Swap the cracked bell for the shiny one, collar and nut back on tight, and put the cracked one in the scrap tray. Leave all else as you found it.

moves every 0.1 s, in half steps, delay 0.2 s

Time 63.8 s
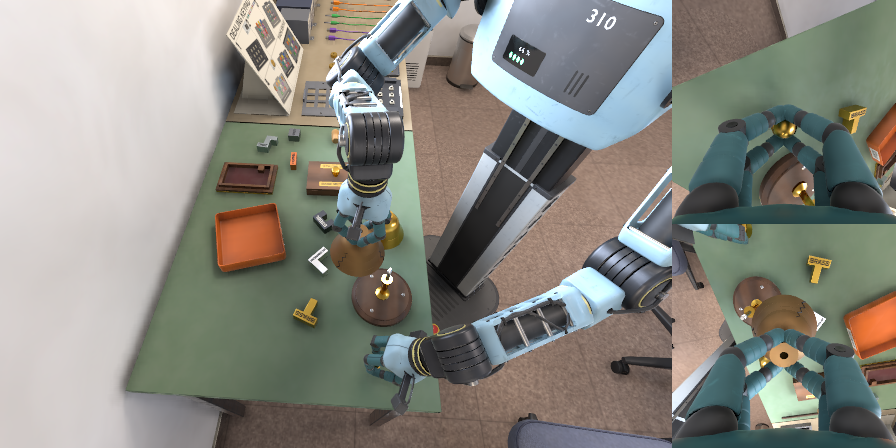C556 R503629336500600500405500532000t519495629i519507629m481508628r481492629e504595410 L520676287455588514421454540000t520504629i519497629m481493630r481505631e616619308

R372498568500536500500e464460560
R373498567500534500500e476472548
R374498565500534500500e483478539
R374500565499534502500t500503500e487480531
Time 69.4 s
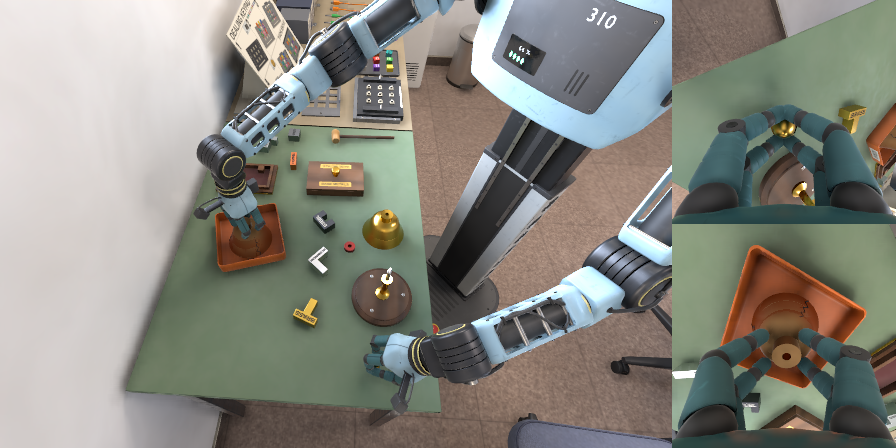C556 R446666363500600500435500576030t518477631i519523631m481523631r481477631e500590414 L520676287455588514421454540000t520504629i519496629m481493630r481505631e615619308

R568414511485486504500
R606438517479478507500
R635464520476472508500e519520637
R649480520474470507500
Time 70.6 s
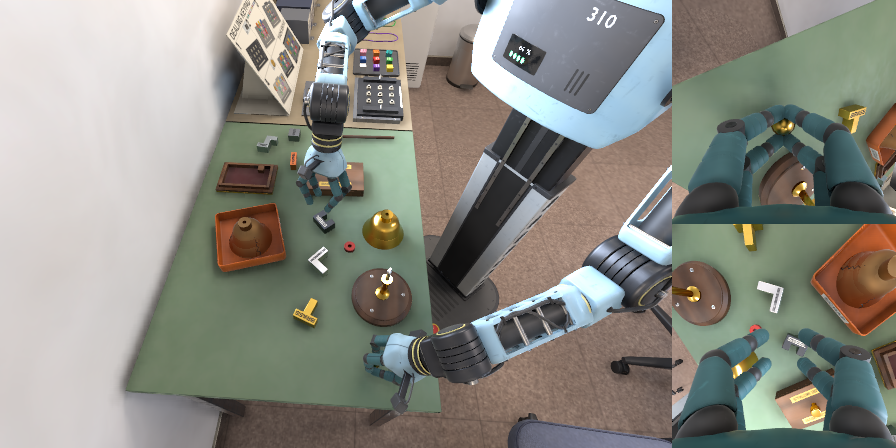C556 R498649368494597478411505545030t518477631i519523631m481523631r481477631e507595456 L520676287455588514421454540000t519506630i519495630m481493630r481505630e615619308

R640518509531470495500e510544434
R625526508529474495500e518546433
R593536506522480495500e519538449
R556540503e516526468 Lt499497499i500506497m500508497r500492496
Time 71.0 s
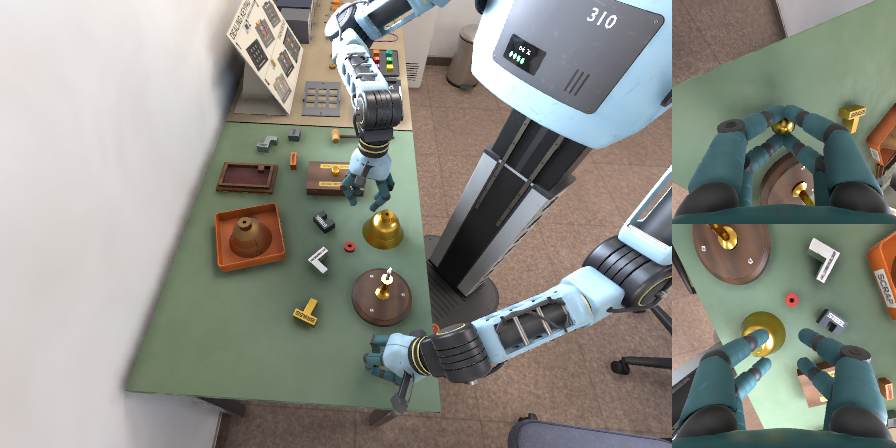C556 R522651369498600491405501530030t518477631i519523631m481523631r481477631e509602448 L520676287455588513421454540000t519506630i519495630m481493630r481505630e615619308

R528532503507494499500 Lt499501501i500501500m500503499r500497499
Lt500501500
Li500502499
Lt500499499
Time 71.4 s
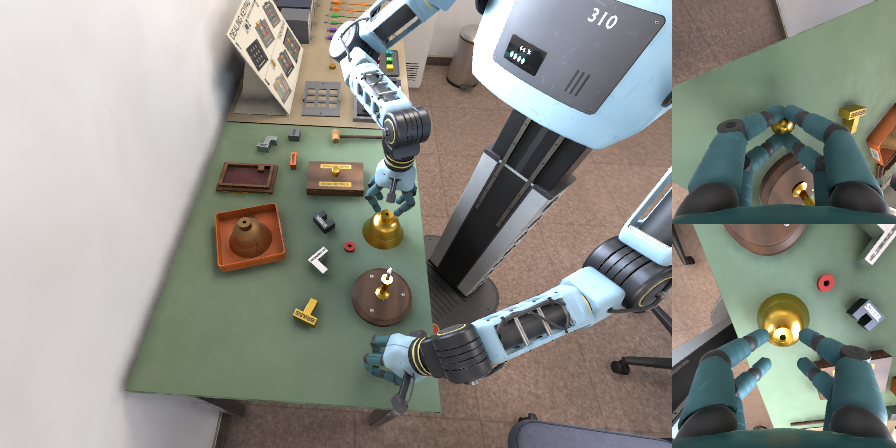C556 R531657370500600499403500523030t518477631i519523631m481523631r481477631e511605444 L520676287455588513421454540000t519507630i519494630m481493631r481505631e615619308

Lt500496498i500507497m500508496r500492496
Lt500496499i500505498m500507497r500493497
Lt500499500i500502499m500503498r500497498
hold
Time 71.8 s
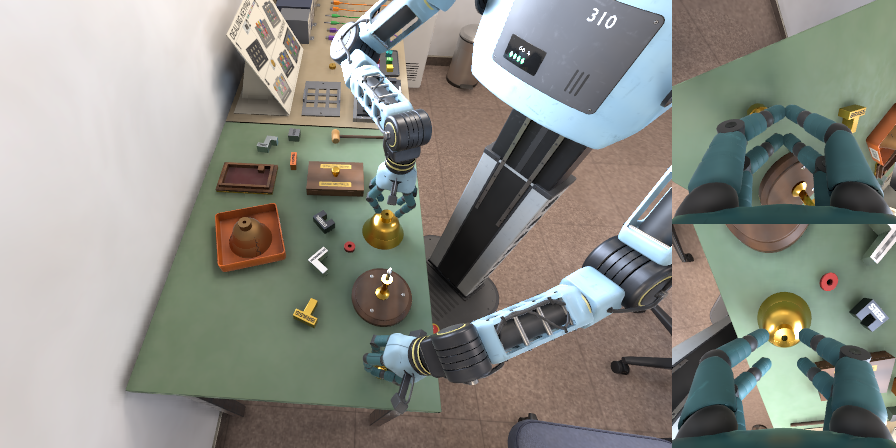C556 R531657370500600500403500523030t518477631i519523631m481523631r481477631e511605444 L520676287455588513421454540000t519508630i519494630m481493630r481506630e615619308

hold
R500500500
Lm500503499
hold
R502500501 Lt500497501i500502501m500501501r500500501
hold
Lt500498501i500500501m500500501r500502501
R501506503 Lt500496498i500506498m500504498r500495498
R501520503 Li500507497m500505497r500494497
R501522503 Lr500493497
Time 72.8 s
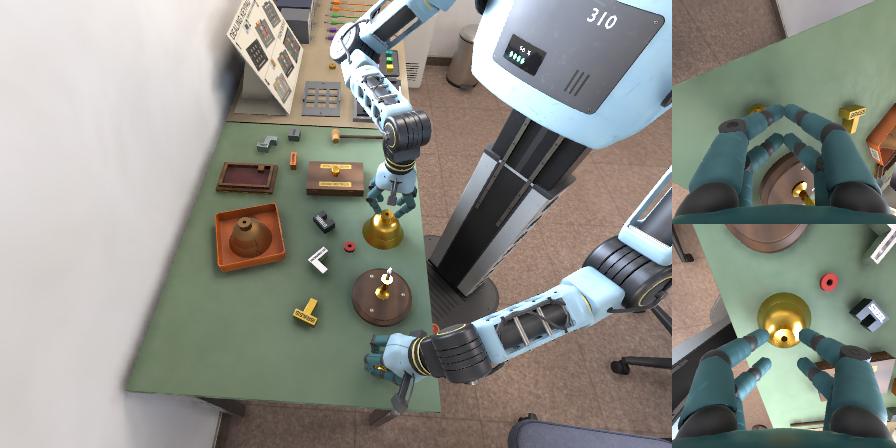C556 R531658370500600500403500523030t518477631i519523631m481523631r481477631e511605444 L520676287455588513421454540000t519507632i519493632m481492631r481507632e615619308

Lm500505498
R501506503 Lr500495498
hold
hold
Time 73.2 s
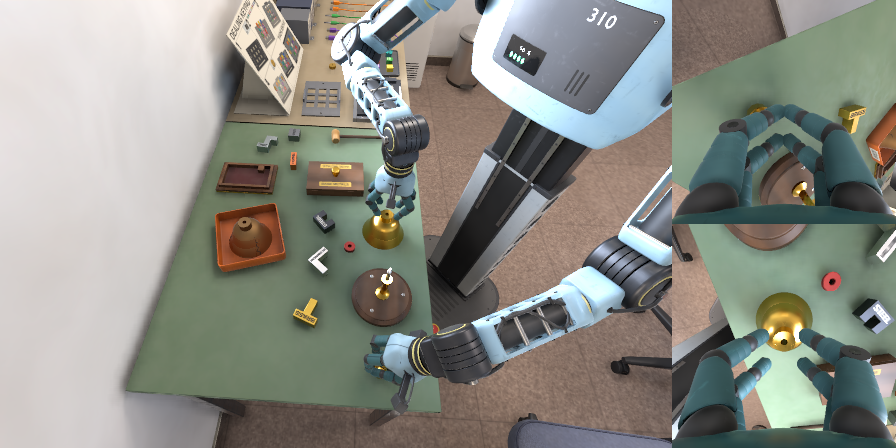C556 R531661370500600500403500523030t518477631i519523631m481523631r481477631e512606444 L520676287455588513421454540000t519506631i519494631m481493630r481506631e615619308

R502516501
R502532501 Li500505497m500504498
R502542501
R502540501 Lt500497499i500505498
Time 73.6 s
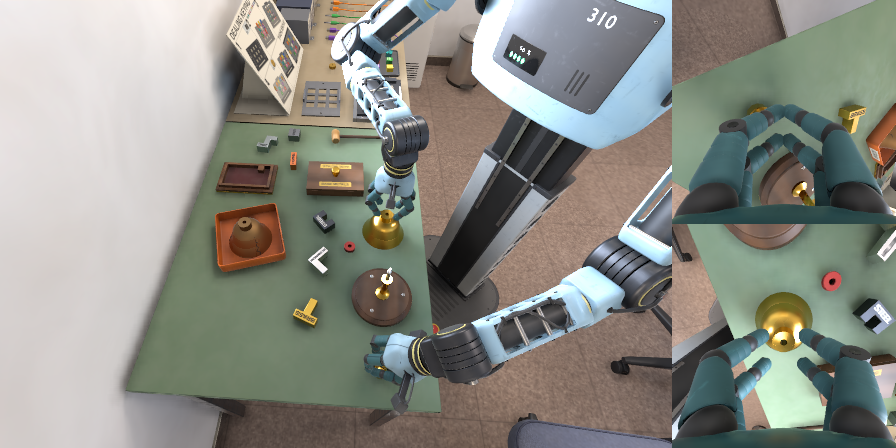C556 R531663370500600500403500523030t518477631i519523631m481523631r481477631e512606444 L520676287455588513421454540000t519506631i519494631m481493631r481506631e615619308

R502528501 Lt500498499i500505498
Lr500496498
hold
hold
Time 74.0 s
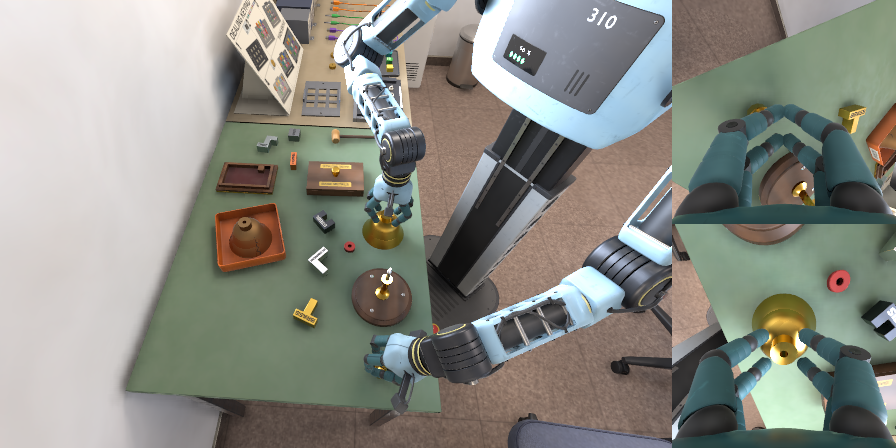C556 R531668370500600500403500523030t518477631i519523631m481523631r481477631e513607444 L520676287455588513421454540000t519507631i519494631m481493630r481506631e615619308

hold
Rt500518498i500489500m500490500r500511500 Li500504498
Rt500520497i500484496m500484496r500517495
Ri500483496m500484496r500517495
Rt500509498i500483494m500484495r500517494
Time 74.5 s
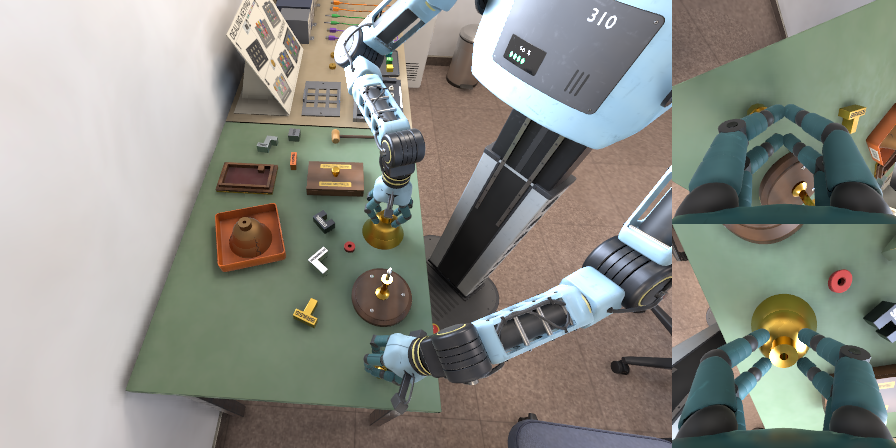C556 R531668370500600500403500523016t518486631i519518631m481519631r481482631e514607444 L520676287455588513421454540000t519507631i519494631m481493630r481506631e615619308

Rt500510498i500485494m500484494r500517493
Rt500512497i500484492m500483492r500517491 Lm500503498
Rt499512496i500483490m500484492
Rt499508495m500485492
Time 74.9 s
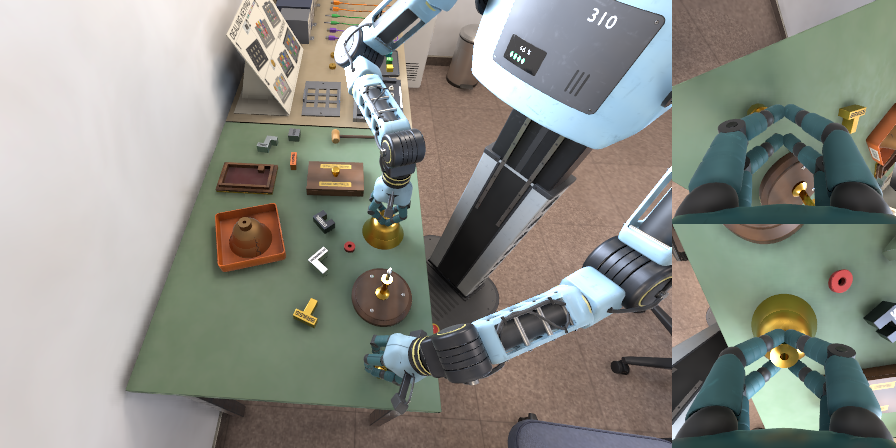C556 R531668370500600500403500523000t519497629i519505628m481511629r481490629e514607444 L520676287455588513421454540000t519507631i519494631m481493630r481506631e615619308

Rt499504497i500485491m500486493r500515492 Lt500498499
Rt499501497i500488493 Lm500504499
Rt499500499i500492496
Rt498500498i500488493
Ri500484490
Rt497502498i500483489 Lr500497498
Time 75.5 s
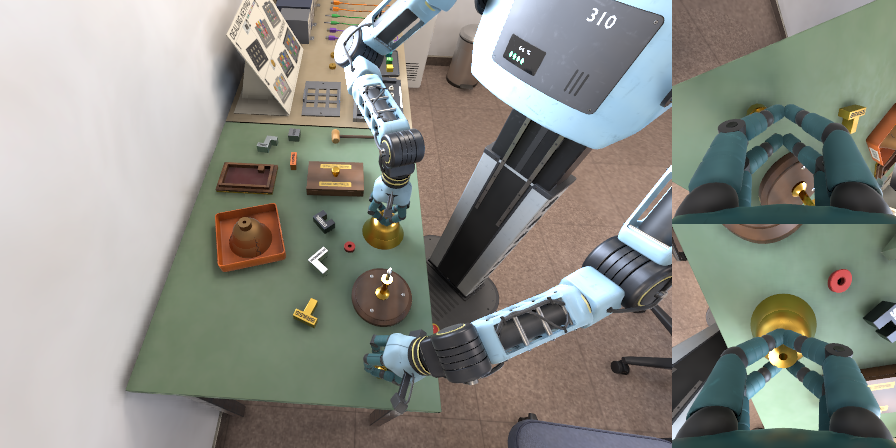C556 R531668370500600500403500523000t519496629i519504627m481509629r481490629e514607444 L520676287455588513421454540000t519507631i519494631m481492630r481505630e615619308

Rt497504498m500488494
Rt497506498i500484489r500516492
R502496501 Lt500498499
hold
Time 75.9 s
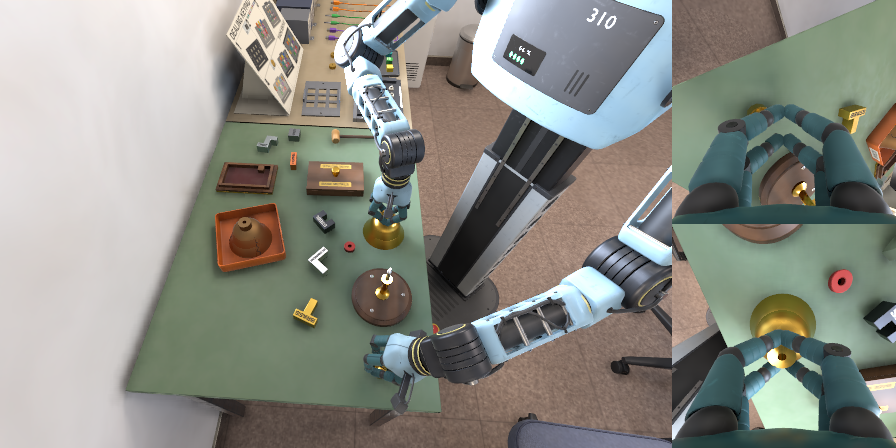C556 R531668370500600500403500523000t518495629i519501626m481509628r481490629e514607444 L520676287455588513421454540000t519507631i519494631m481493630r481506630e615619308

hold
R502478501500502500500t500503499i500496498
R502456501t501505498i500493496
R501426498499502502500t500507497i500490494
R502398492t499508497i500486491 Lt500499499i500503499
R501382476501498503500t498507497i500483489 Li500503499
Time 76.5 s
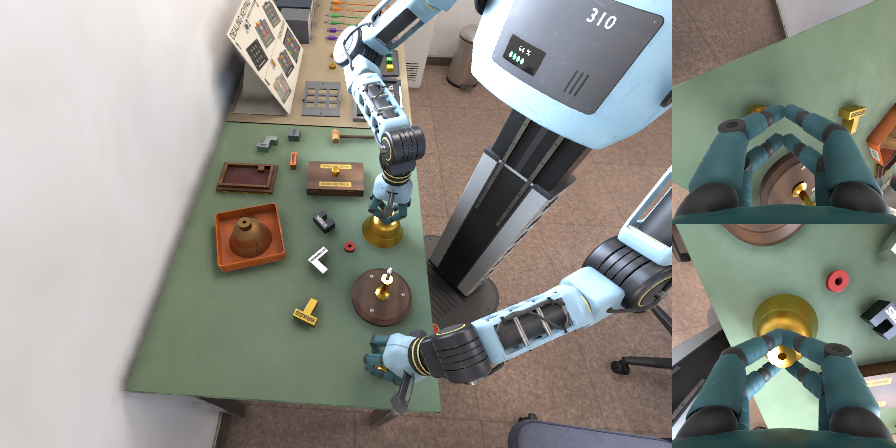C556 R531662370500600500403500524000t520496629i519503627m481508628r481490629e513607444 L520676287455588514421454540000t519507631i519494631m481493630r481506630e615619308

R499376457502496501500t499504498e471484432 Li500503498
R497382434502494501500e458468405 Lt500498499
R495390415500494500500t499502499i500493496e448446389
R494400403500492500500t499503498i500491494e444426379 Lm500503499
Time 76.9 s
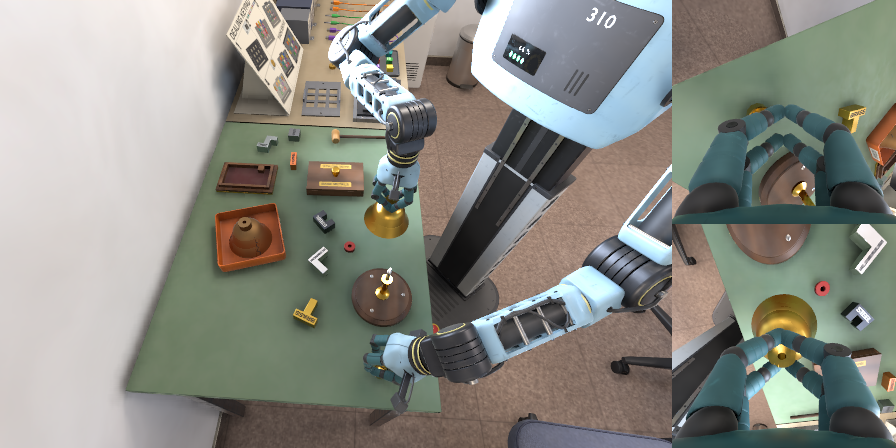C556 R530643363499600500402499522000t519495630i519501626m481508628r481490629e508604436 L520676287455588513421454540000t519507630i519494630m481493630r481506630e615619308

R492410395500492500500t498504497i500488492e449410379
R491428386500490500500t498505497i500486491e464406379
R491448379500490500500t497507496i500484490e487420382
R491478375500490500500t497508496i500484489e511446392
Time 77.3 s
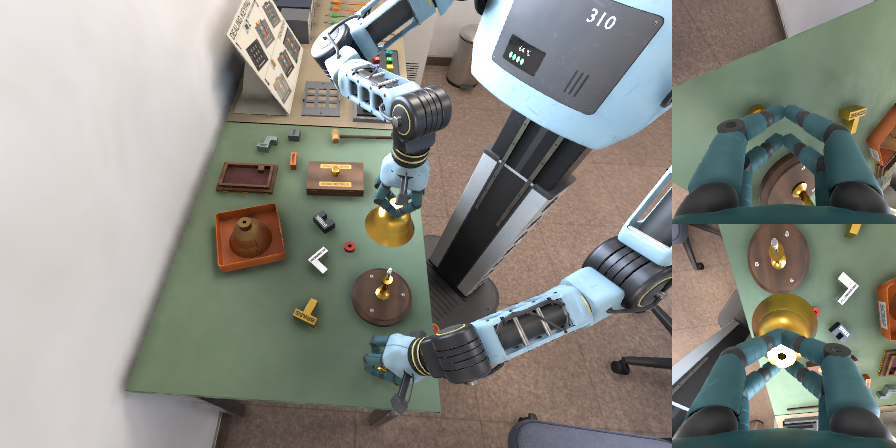C556 R529632348500600500402499518000t519495629i519501626m481508628r481490629e500592416 L520676287455588513421454540000t519507630i519494630m481493630r481506630e615619308

R490508381498490499500e527472404
R492542407t500503499i500496497e532496431
R496564440497494501500t500505498i500493496e529512459
R499566470t500507498i500490494e522518482
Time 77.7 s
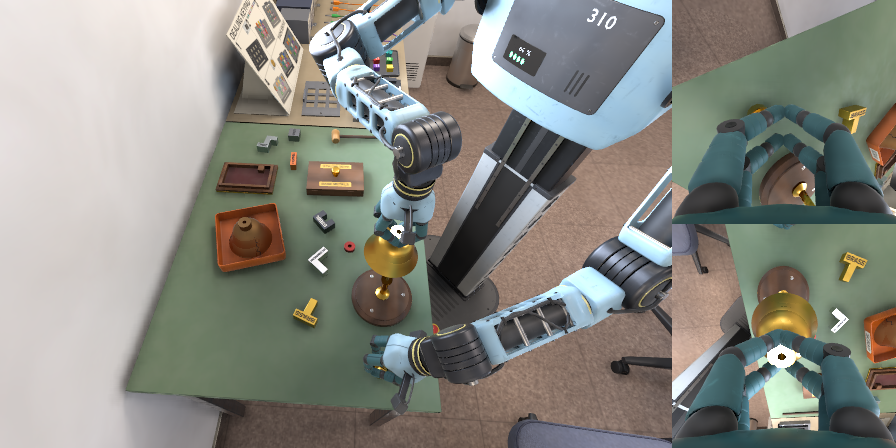C556 R527632328500600502401500513000t519495629i519502626m481508628r481490629e503585400 L520676286455588514421454540000t519507630i519494630m481493630r481506630e616619308

R500556491t499508497i500487491e513518495
R500536500t498507497i500484489
Rt498505497
hold
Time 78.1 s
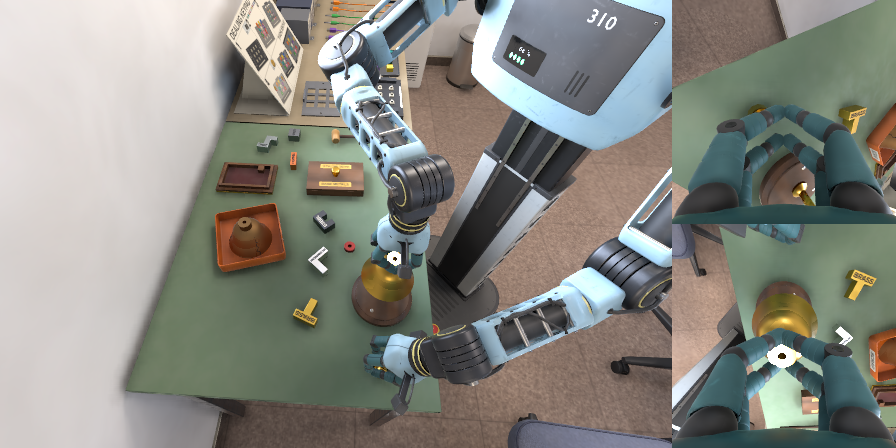C556 R526642324500600501401500511000t520496630i519502626m481508628r481490629e506588397 L520676287455588514421454540000t519507630i519494630m481493630r481506630e616619308

Rt499502498i500495498
Rt499504497i500492496 Li500504499
Rt498506496i500489494
R503498504498500499500t497507496i500485491
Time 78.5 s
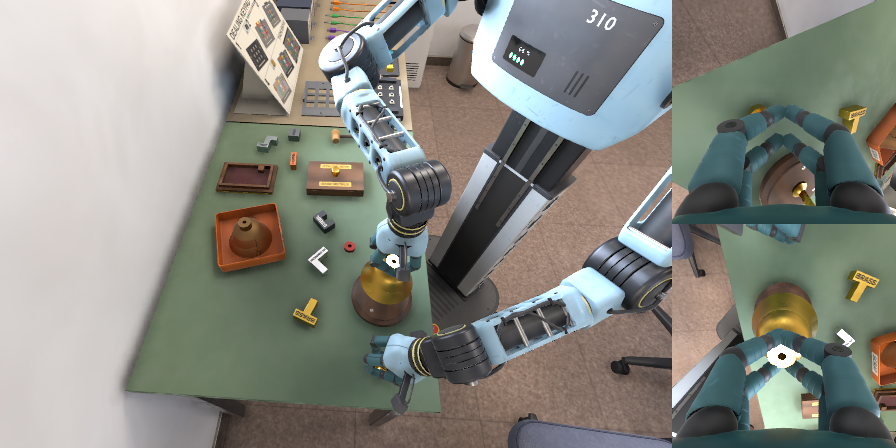C556 R526643324500600501401500511000t519496629i519502627m481508628r481490629e506588398 L520676287455588514421454540000t519507630i519494630m481493630r481506630e616619308

R500508504t497507497i500484489
R500516504t497509496i500484489
R500520504
R501524503
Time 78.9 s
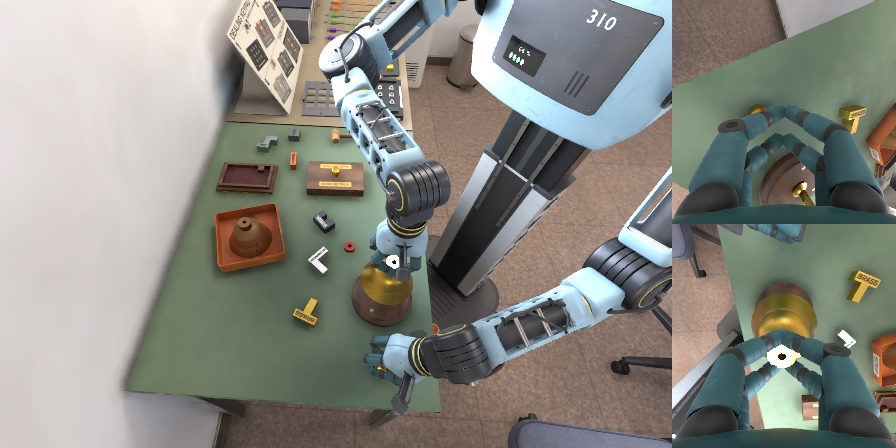C556 R526645324500600500401500511000t519495629i519501626m481508628r481490629e506589398 L520676287455588514421454540000t519507630i519494630m481493630r481506630e616619308

R501530503
R503536504
R503540504
R504540502
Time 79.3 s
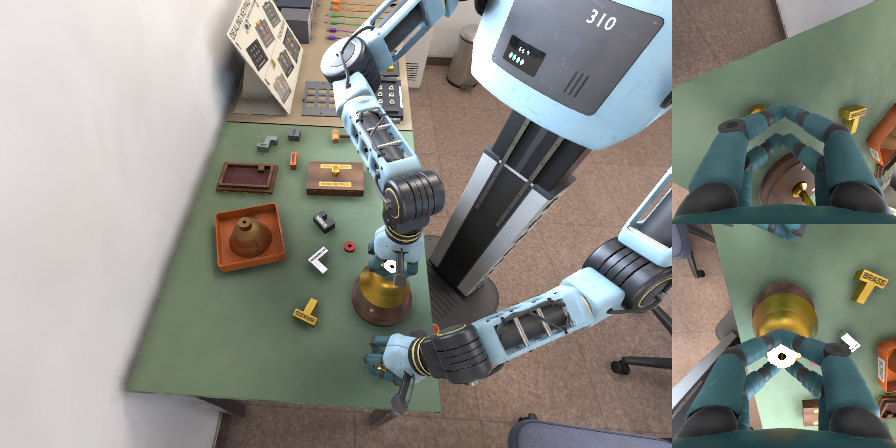C556 R526650324500600500401500511000t518495630i519502626m481508628r481490629e507591399 L520676287455588514421454540000t519507630i519494630m481493630r481506630e616619308

R504534502
R503522504
R503510504
hold
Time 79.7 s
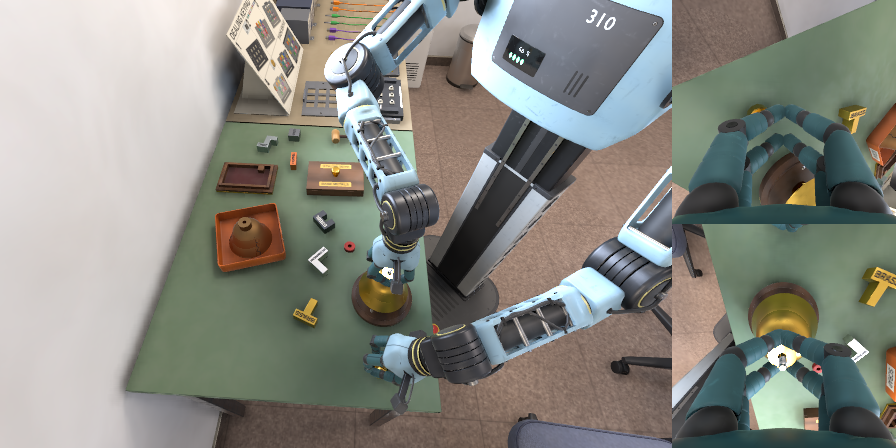C556 R526657324500600500401500511000t518496629i519502626m481508628r481490629e509594399 L520676287455588514421454540000t519507630i519494630m481493630r481506630e616619308

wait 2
R501502503t500500499i500499499m500494498r500508497
Rt500499500i500501500m500499500r500500501
Rt500495501i500504500m500502500r500498500 Lr500496499
Rt499493501i500506500m500504500r500496500
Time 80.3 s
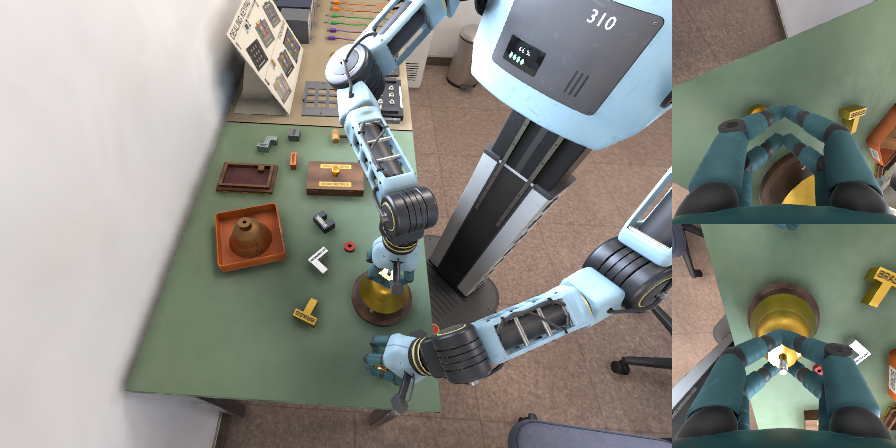C556 R526657324500600500401500511000t519496629i519503626m481509629r481490629e509594399 L520676287455588514421454540000t519507630i519494630m481493630r481506630e615619308

Rt499481502i500516502m500512501r500488501 Li500503498
Rt499475501i500525503m500519501r500480501
R501500503i500526504m500517501r500479501
Rt500492500i500513503m500506501r500492501
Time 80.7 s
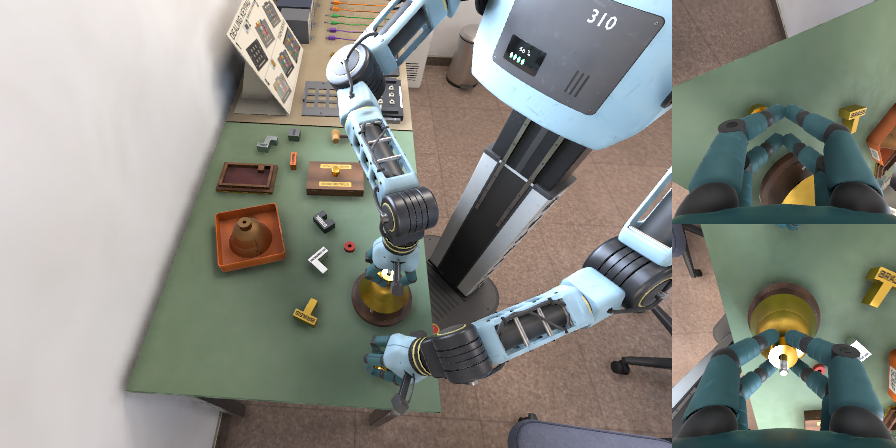C556 R526658324500600500401500511030t518474631i519521629m481523630r481476630e509594399 L520676287455588514421454540000t519507630i519494630m481493631r481506631e615619308

Rt500501501i500502502r500502501 Li500503499
Rt500504501
Ri500497500
Ri500498500
